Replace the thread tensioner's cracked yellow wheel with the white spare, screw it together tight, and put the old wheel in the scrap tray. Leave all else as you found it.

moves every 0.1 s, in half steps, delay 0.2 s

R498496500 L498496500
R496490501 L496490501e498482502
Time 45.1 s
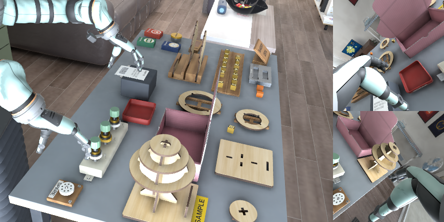C535 R452625383500600500600500502080t513490603i518589604m503590605e372582333 L474634497500600500400500498080t513510603i518411604m503410605e421614561

R494474501500500498500e502488500 L494474501500500498500e492446508
R495456503e503478497 L494456501e486420509
R494448501e508472498 L495444503e484414503
R496446501e508472498 L497444503e485420499
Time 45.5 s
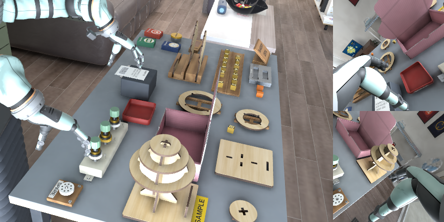C535 R452621383500600500600500502080t513490603i518589604m503590605e371581333 L474630497501600500400501498080t513510603i518411604m503410605e420608562

R500454502e510474500 L498454502e487432497
R502462502e510476500 L500464502e489444496
R502470502e508478500 L502472502e491450496
Re508490498 Le493466497
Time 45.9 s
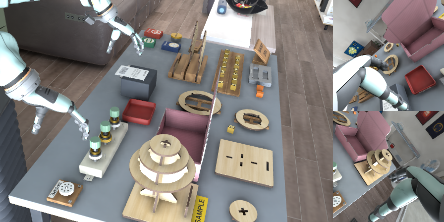C535 R452610383501600500600499502080t513490603i518589604m503590605e372574333 L473619497501600500400501498080t513510603i518411604m503410605e417590563

R498498502500500502500 L498498500
hold
L498498502500500502500
R498494500500500498500
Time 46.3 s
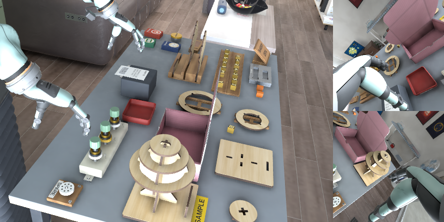C535 R452608383499600500600501502080t513490603i518589604m503590605e373571333 L474617497501600500400501498080t513510603i518411604m503410605e415583563

hold
hold
Li501500500
Li502500500m501500500
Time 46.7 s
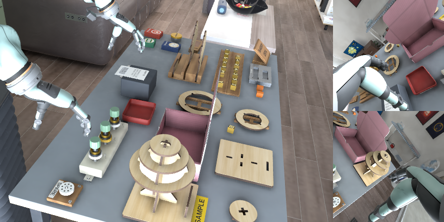C535 R452608383500600500600500502080t513490603i518589604m503590605e373571333 L474617497500600500400500498080t513510603i518411604m503410605e415583562

Lm502500500
hold
hold
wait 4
Ri501500500
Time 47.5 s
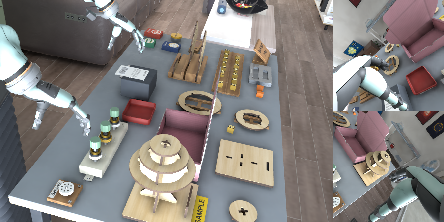C535 R452608383500600500600500502080t513490603i519589604m504590605e373571333 L474617497500600500400500498080t513510603i520411604m505410605e415583562

Ri502500500m501500500
Rm502500500
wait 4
R504506528500516500500t500501500i500496501m500498500 L481512496500520500500t500499500i500504501m500502500
R510516557500534500500t500507501i500490501m500493500 L463528492500538500500t500493501i500510501m500507500
R516524581498544500500t500512501i500486501m500488500 L460534494498544500500t500488501i500514501m500512500
R518528592498552500500t500515501i500488500m500488500 L460534494498546500500t500485501i500512500m500512500
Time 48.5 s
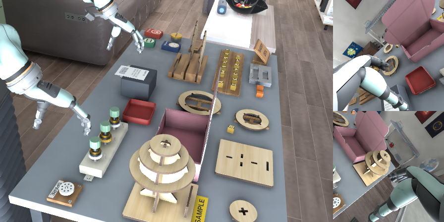C535 R453609385500600501600500497080t513490603i520588605m505589605e376573333 L472618496500600501400500504080t513510603i520412605m505411605e415584564

R520530600500556500500t500512500i500489500m500488500 L458534493500546500500t500488500i500509500m500512500
R518530600500558500500t500512500i500491500m500488500 L455534491500546500500t500495500i500504500m500505500
R518530600500558498500t500505500i500496500m500493500 L455534489498546500500t500496500i500503500m500505500
R517530597500558498500t500505500i500497500m500495500 L457532489498544500500t500494500m500502500
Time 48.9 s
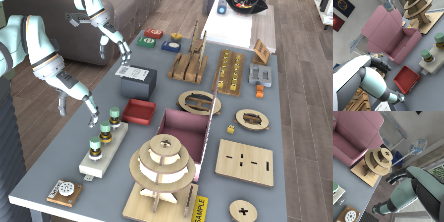C535 R457616404499600500592501460056t513505605i520572606m505575605e402578346 L464626494500600501407500538056t513495605i520427605m505425605e410592570

R514534591500554500500t500505500i500497500e564436631 L459530491500542500500t501482498i500508499m500508499e491518504
R512536583500548500500t501518497i500490499m500492498e533386650 L463528492500538500500t500497500i500502500m500502500e488524509
R512542573500550500500t500502500i500498500m500498500e507374681 L463526492498538500500t500504500i500499500
R515552568500554498500t500497500i500502500e494418696 L459528491500540502500
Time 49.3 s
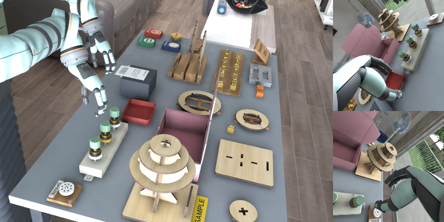C535 R461624425498600500567501426042t513512605i520566606m505567605e421568374 L455634492500600500425500567043t513487604i520432605m505430605e406597574

R514564556499554496500e490478680 L468524493500532500500
R510574535499550496500e492522643 L487508495500516500500
R505570515502540498500t500498500m500501500e497540599 L497500495
R500558502502528500500e499540562
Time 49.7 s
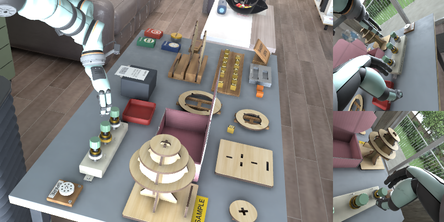C535 R465637441499600499532500405037t513515604i520565605m505565605e421550414 L447641491500600500446500584046t513490604i520431605m505431605e403603576

R495538497502516500500
R495514497
hold
hold
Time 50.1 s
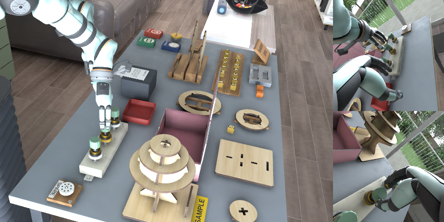C535 R466650443500600500509500400040t513513604i520565605m505566605e420558429 L447641490500600500448500585047t513491604i520431605m505431605e403603575

R498498498
hold
R497498497
R495496495 L497494495
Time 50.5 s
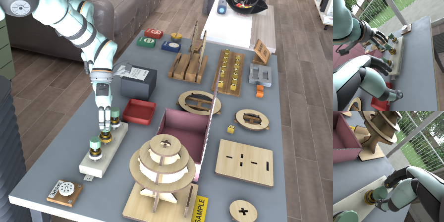C535 R466650443500600500509500400040t513513604i520565605m505566605e421558429 L447641490500600500448500585047t513491604i520431605m505431605e403603575

hold
R497496497
hold
hold
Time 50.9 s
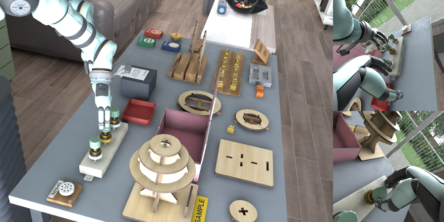C535 R465650443500600500509500400040t513513604i520565605m505566605e420558429 L447641490500600500448500585047t513491604i520431605m505431605e403603575

R497506497t500501500i500499500
R497514497t500506500i500497500m500497500
R499512496t500502500i500498500m500498500
R500508498t500504500i500495500m500495500
R498504498500498500500t500504500i500495500m500495500
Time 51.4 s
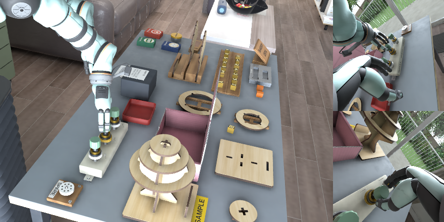C535 R465652443500600500509500400036t513516604i520564605m505564605e421559429 L447641490500600500448500585047t513491604i520431605m505431605e403603575

R498500498500496500500i500495500m500495500
R498498498500494500500t500501500i500495500m500495500
R497498497500494500500t500498500i500495500m500495500
R497498497500494498500i500495500m500495500
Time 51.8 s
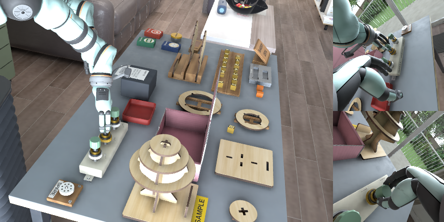C535 R466653443500600500511500401027t513519604i520558605m505559605e421560429 L447641490500600500448500585047t513491604i520431605m505431605e403603575

R497496497500492498500i500499500m500495500e504502491
R498496498500480500500m500495500
R498498498500468500500t500507499i500496499m500497499
R496498499500456500500t501515497i499491498m500494497
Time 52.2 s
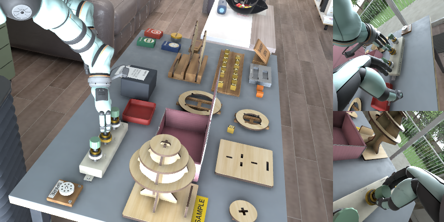C535 R465653442500600500518500402026t513516604i520556606m505554606e421560428 L447641490500600500448500585047t513491604i520431605m505431605e403603575

R498496498502448500500t501517496i499490497m500493496
R498496498502446500500t500516496i499489497m500492497
R498496498500444500500t499517496i499488497
R500496498500424500500t497519495i498487496m500493497e506488443
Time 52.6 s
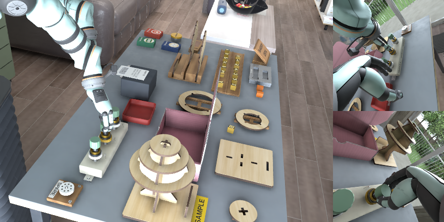C535 R465653442500600500551500414021t516519604i520555606m505552605e421556424 L447641490500600500448500585047t513491604i520431605m505431605e403603575

R498498500500402502500t496521493i498485495m500492496e519510389
R500496500500394500500t495522493e518524365
R500496498502392500500i498484494m499489495
R496496499502392500500i497485495
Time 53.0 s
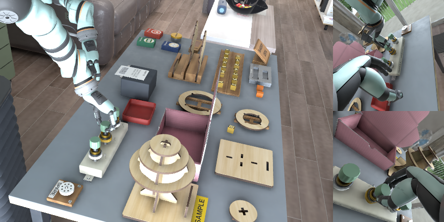C535 R466653442499600499592500460020t515521604i520556606m506553605e423554410 L447641490500600500448500585047t513491604i520431605m505431605e403603575

R496496499502392500500e487512415
R495496497500392500500t502520494
R493496497500392500500
R495496497502392500500
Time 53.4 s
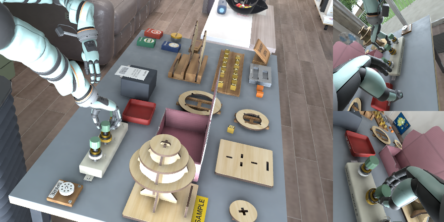C535 R466653443500600500592500540020t511521604i520555606m505553605e422557387 L447641490500600500448500585047t513491604i520431605m505431605e403603575

R495496497502394500500e510490553
R495496497500394500500e517518539
R495496497498392500500t505519494i498484495e521548514
R495496495498392500500e526568507
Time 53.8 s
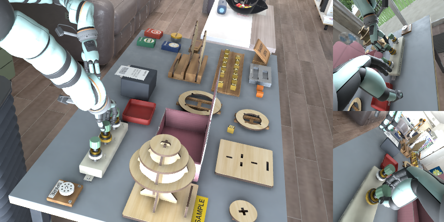C535 R466653443501600501533499594020t510522604i520555606m504554606e421554389 L447641490500600500448500585047t513491604i520431605m505431605e403603575

R496496493498394500500e527582512 Le502500498
R496498491498394500500e525578542
R496498491498398498500e523566569
R498496492500416500500t507520494i497484494m500487494e512554565
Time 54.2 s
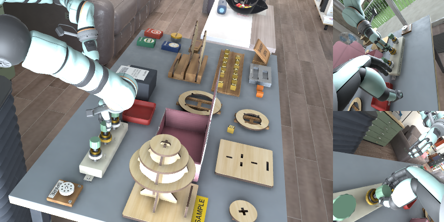C535 R466653443500600501453499588020t510522604i521555606m504554606e426567392 L447641490500600500448500585047t513491604i520431605m505431605e403603575

R498496492500440500500e507542550
R498498492500470498500
R498498492500490498500
Rt508520493
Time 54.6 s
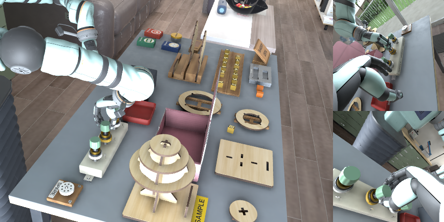C535 R466653443499600500413499549020t510521604i521554606m504554605e429577403 L447641490500600500448500585047t513491604i520431605m505431605e403603575

hold
Rt507516496i497488496m500491496
R500496490500500498500t502506499i499496499m500497499
R500496490500502498500t500499500i500501500m500501500
R499496494500522500500t500499500i501501500m500501500
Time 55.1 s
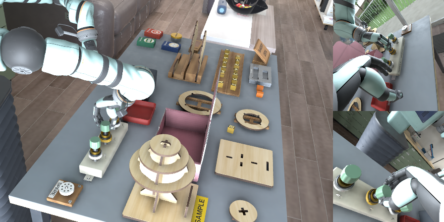C535 R465653443500600500412500547020t510521604i520554606m504554605e429578405 L447641490500600500448500585047t513491604i520431605m505431605e403603575

R497498497500546500500t501498500i500501500m500501500
R497498497500576498500t501498500i500502499m500501499
R500498498500600498500t501495500i500506499m500505499
R500496500502610500500t502496500i500507499m501506499
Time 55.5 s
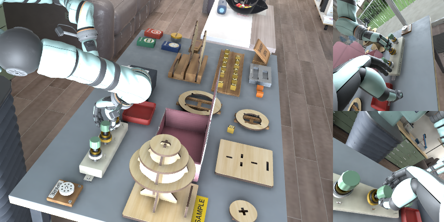C535 R465653443500600499425500566025t509519604i521557606m503557606e429576400 L447641490500600500448500585047t513491604i520431605m505431605e403603575

R500494500502612500500t502498500i499504500e475450442 Le502504498
R498496500502612500500m502502500
R498496502502612500500t501500500m501500500
R498496502502610500500m501499500
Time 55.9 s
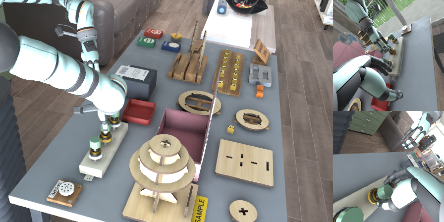C535 R465653442500600499497501600035t511516604i520563605m504564605e424566385 L447641489500600500448500585047t513491604i520431605m505431605e403603575

R498496500500608500500
R500496500500608500500
R502496500500608498500e495462589
R502496498498610498500e500486574
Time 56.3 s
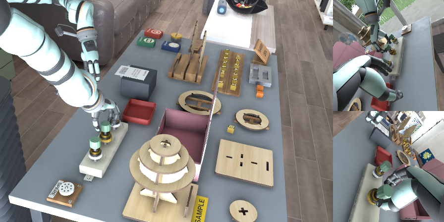C535 R465653443499600501572500570035t512515604i520563605m506563605e421553389 L447641490500600500448500585047t513491604i520431605m505431605e403603575

R500498498498610498500e507508552
R498500498498608500500e516530535
R496500499498608500500e519540533
R496500499500608500500
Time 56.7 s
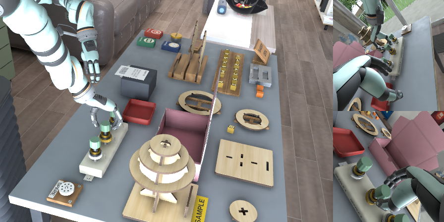C535 R466653443501600501600500494035t512515604i520563605m506563605e420549404 L447641490500600500448500585047t513491604i520431605m505431605e403603575

R497498503500608500500
R497498505500608500500
R499498504500606500500t501502500i500497500m500498500
R498498502500586502500t501505500i500495500m500495500
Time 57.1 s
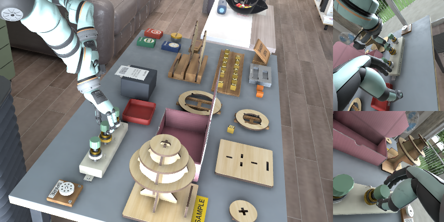C535 R465653442500600500563500423035t512515604i520563605m506563605e423554415 L447641490500600500448500585047t513491604i520431605m505431605e403603575

R498498500500560502500i500495500e493522551
R498498500500532500500i500495500m500495500
Rt501499500i500495500m500495500
Ri500495500m500495500
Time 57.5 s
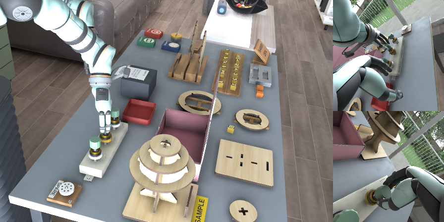C535 R466653443499600500511500401028t512518604i520558605m506558605e422560428 L447641490500600500448500585047t513491604i520431605m505431605e403603575

Ri500500499m500495500
R500498498502496500500t501504500i500497499m500499499
R498498498502478500500t501512498i499494498m499496498e503494485
R498498500500454500500t501517496i499492498m499494497e504488472
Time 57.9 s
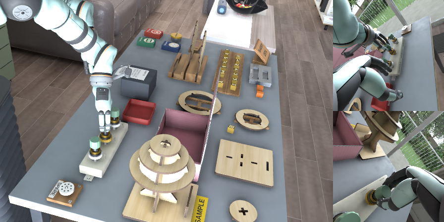C535 R466653443500600500510500400025t513517604i520555605m506554606e421560429 L447641490500600500448500585047t513491604i520431605m505431605e403603575

R498496498500424500500t501513497i499493498m500495498
R497496497500402500500i499492498m500494498
R498496498500394500500t501514497i499491498e505478431
R496498499502392500500t500516496i498490497m500493497e518508386
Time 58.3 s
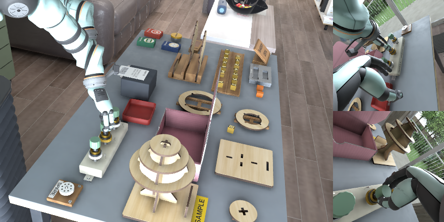C535 R466653443500600500551500414022t513520604i520555605m505554605e422556424 L447641490500600500448500585047t513491604i520431605m505431605e403603575

R496498499502392500500t500517496i498489497m500492497e517526363
R498496498502394500500i498488496
R496496499502394500500
R495498497502392500500e487514413
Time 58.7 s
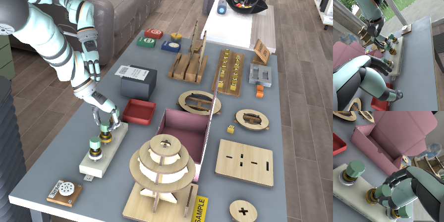C535 R466653443500600499598500479021t513521604i520556605m505554605e424556402 L447641490500600500448500585047t513491604i520431605m505431605e403603575

R495498497500392502500
R493498497500392502500
R496498499502392500500
R496498499502392500500e507482562
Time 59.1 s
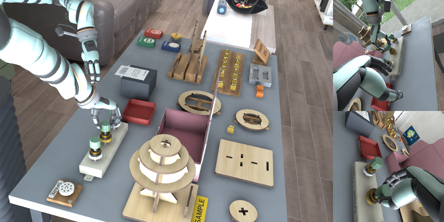C535 R466653443500600499582501557021t512522604i520556605m505555605e421557384 L447641490500600500448500585047t513491604i520431605m505431605e403603575

R496496499500392500500e516514544
R495496497498392500500e521546514
R495496497500392500500e525568501
R497496495500394500500e527582510 Le502504498
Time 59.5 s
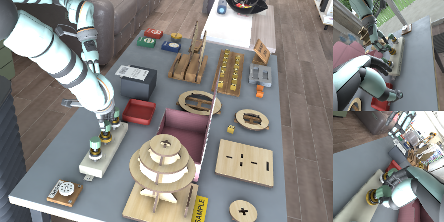C535 R466653444501600500513499599021t511521604i520555605m505555605e422555392 L447641490500600500448500585047t513491604i520431605m505431605e403603575

R497498495498394500500e525584531
R497498495498398500500
R497498495498416500500
R497498497500440500500t503512497i499491498m500493497
